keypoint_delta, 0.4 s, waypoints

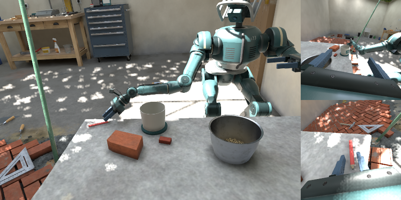R -301 603 997, -77 57 -28, -34 0 94, 35. L 529 317 892, -98 7 17, 17 11 98, 110. Camera 640, -3 46 89, 100 8 0

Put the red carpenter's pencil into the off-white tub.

R490517493497500504499500505 L500500500
